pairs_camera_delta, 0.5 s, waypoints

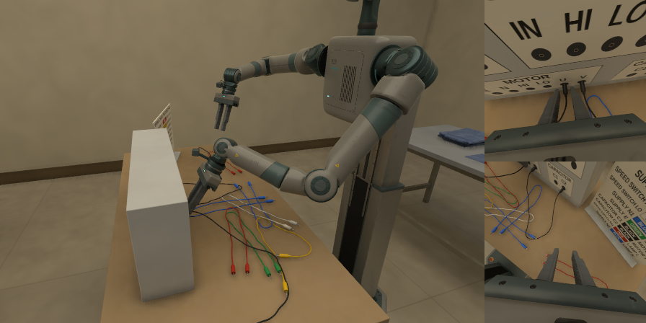R -111 -169 1405, -24 96 12, -75 -27 61, 34. L -195 167 1020, -54 83 17, -32 -38 87, 27. Base. Camera 646, 1 -92 -40

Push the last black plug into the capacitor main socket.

R: position x=+1 y=-1 z=+0 rotation rx=+0.1 ry=+0.0 rz=+0.1 | L: position x=+101 y=-35 z=-27 rotation rx=-0.3 ry=+0.6 rz=+0.0 | base forward=+0 left=+0 turn_left=+0.0
